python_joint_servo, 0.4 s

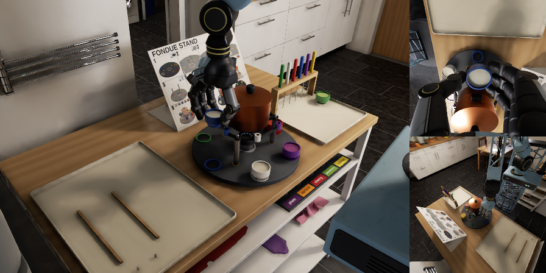R joints 32 33 37 120 -33 37 32, 621 -23 206, 2 0 -100, 99 -10 2, 51, tips 0 -36 176, 30 30 177, 0 39 178, -30 30 178. Torso joints 644. Camera 71 637 727, 55 -61 -57, -74 -67 0
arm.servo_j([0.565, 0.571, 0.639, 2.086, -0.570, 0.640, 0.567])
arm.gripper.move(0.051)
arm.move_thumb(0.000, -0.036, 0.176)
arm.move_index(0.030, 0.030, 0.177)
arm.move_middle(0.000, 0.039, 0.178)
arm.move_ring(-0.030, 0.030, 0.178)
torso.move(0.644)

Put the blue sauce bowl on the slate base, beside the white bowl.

arm.servo_j([0.440, 0.709, 0.485, 2.099, -0.713, 0.469, 0.695])
arm.gripper.move(0.037)
arm.move_thumb(0.000, -0.032, 0.175)
arm.move_index(0.030, 0.031, 0.177)
arm.move_middle(0.000, 0.032, 0.177)
arm.move_ring(-0.030, 0.031, 0.178)
